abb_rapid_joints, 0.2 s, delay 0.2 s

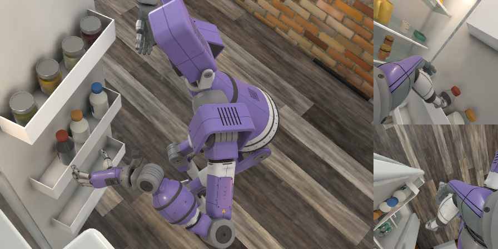R joints 149 86 -60 140 -39 101 5, 265 -196 1134, 34 77 -54, -25 -48 -84, 71, tips 15 4 125, 21 90 125, 4 90 125, -12 91 122. L joints 43 57 4 138 54 -55 99, 501 175 1065, 40 -85 -35, -90 -43 2, 82, tips 15 2 124, 21 -95 125, 4 -95 125, -12 -96 122. Torso joints 360. Camera 446 833 2307, -19 -50 -85, -97 24 8
T_ROB_R: MoveAbsJ [148.7,86.0,-59.6,139.5,-38.6,101.3,4.7], vmax, fine, tool0;
T_ROB_R: g_MoveTo 71.4;
T_ROB_R: Set_thumb [14.9,3.9,124.7];
T_ROB_R: Set_index [21.0,90.3,125.2];
T_ROB_R: Set_middle [4.0,90.2,125.3];
T_ROB_R: Set_ring [-12.5,91.2,121.7];
T_ROB_L: MoveAbsJ [43.0,56.8,3.6,137.8,53.9,-54.9,98.9], vmax, fine, tool0;
T_ROB_L: g_MoveTo 81.8;
T_ROB_L: Set_thumb [15.0,1.7,124.3];
T_ROB_L: Set_index [21.1,-94.8,125.1];
T_ROB_L: Set_middle [4.0,-95.3,125.3];
T_ROB_L: Set_ring [-12.5,-96.0,121.5];
Set_torso [360.2];

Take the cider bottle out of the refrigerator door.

T_ROB_R: MoveAbsJ [143.8,86.8,-64.0,139.5,-37.3,100.8,17.7], vmax, fine, tool0;
T_ROB_R: g_MoveTo 71.8;
T_ROB_R: Set_thumb [15.1,3.5,124.6];
T_ROB_R: Set_index [21.0,90.7,125.5];
T_ROB_R: Set_middle [4.0,90.4,125.3];
T_ROB_R: Set_ring [-12.5,90.6,121.7];
T_ROB_L: MoveAbsJ [61.6,45.0,-21.4,138.1,27.5,-70.0,100.2], vmax, fine, tool0;
T_ROB_L: g_MoveTo 81.7;
T_ROB_L: Set_thumb [15.1,1.6,124.9];
T_ROB_L: Set_index [21.1,-94.9,124.8];
T_ROB_L: Set_ring [-12.5,-95.9,121.6];
